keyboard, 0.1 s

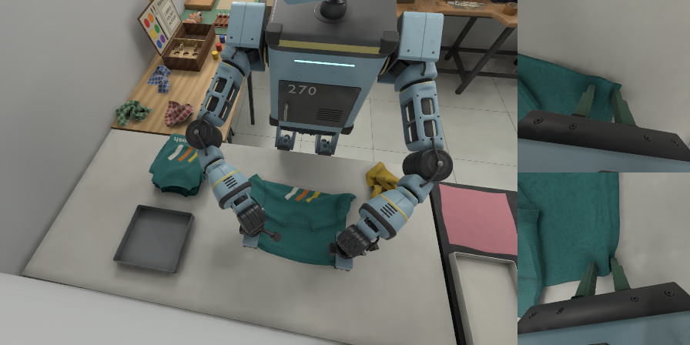R -49 926 272, -1 100 -1, -19 -1 -98, 25. L 242 926 200, -1 100 -1, -18 -1 -98, 32. Base. Camera 1741, -3 86 52, 100 3 0

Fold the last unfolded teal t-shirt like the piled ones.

R> w1 x7 L> w2 x10
